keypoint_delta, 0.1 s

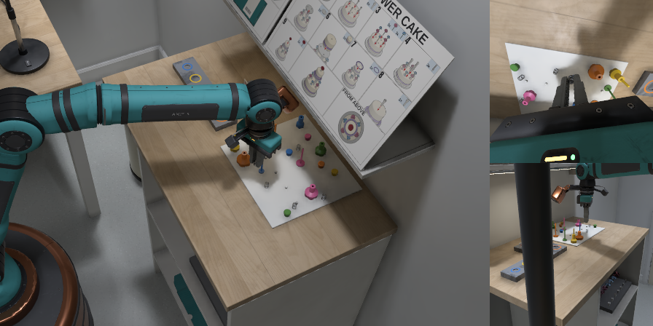R 88 1328 1031, 0 100 0, -76 0 64, 10. Camera 1415, 3 79 61, 100 -4 0

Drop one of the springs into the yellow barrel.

R468486557492500509506500494
